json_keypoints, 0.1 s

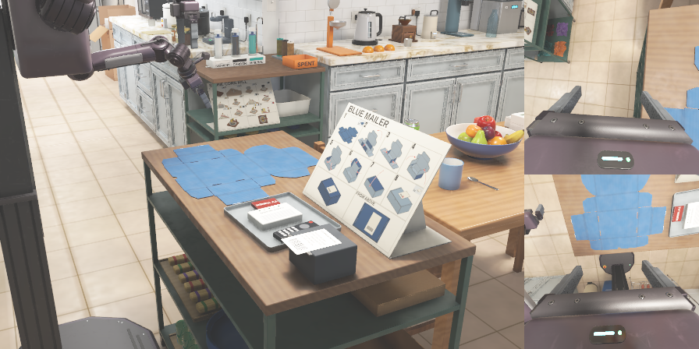R 442 41 1281, 0 0 -100, 0 -100 0, 110. L 596 371 1016, 47 24 -85, 1 -96 -27, 110. Base. Camera -98 -1612 1545, 40 84 -38, 90 -43 -1
{"right": {"points": [442.6, 41.7, 1400.9, 442.3, 106.3, 1280.8, 442.3, -23.7, 1281.1]}, "left": {"points": [540.0, 341.9, 1117.5, 597.3, 308.2, 998.3, 595.5, 433.5, 1032.8]}, "base": [0.0, 0.0, 0.000]}

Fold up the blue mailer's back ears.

{"right": {"points": [442.1, 41.5, 1401.0, 441.9, 106.3, 1280.9, 441.9, -23.7, 1281.1]}, "left": {"points": [557.8, 321.5, 1103.3, 610.0, 283.0, 983.2, 605.0, 410.0, 1010.7]}}
